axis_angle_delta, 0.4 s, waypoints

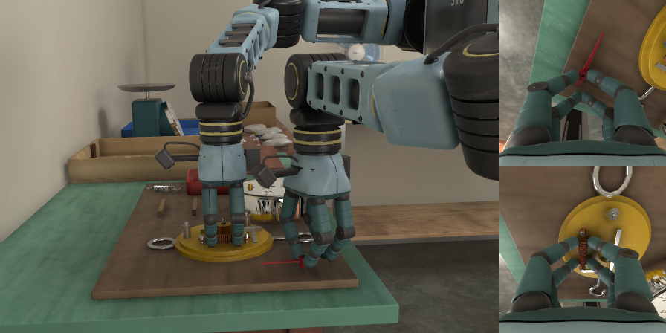R 459 50 39, 0 0 -100, 0 -100 0, 11, tips 19 -13 131, 19 15 131, -19 14 131, -19 -15 131. L 342 131 36, 0 0 -100, 42 -91 0, 8, tips 19 12 131, 19 -12 130, -19 -7 131, -19 4 131. Base. Camera 472 781 290, -7 -98 -21, -100 7 -2

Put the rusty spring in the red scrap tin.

right position: 0.0 0.0 -0.1; rotation: -0.01 1.00 0.01 0.1; gripper: 0.0; thumb: 0.0 0.8 -0.3; index: 0.0 -1.3 -0.5; middle: 0.0 -1.3 -0.5; ring: 0.0 1.3 -0.5
left position: 0.0 0.0 0.0; gripper: 0.0; thumb: 0.0 -0.7 -0.3; index: 0.2 1.2 -0.5; middle: 0.0 1.2 -0.6; ring: 0.0 -1.3 -0.7
base: 0.0 0.0 0.0
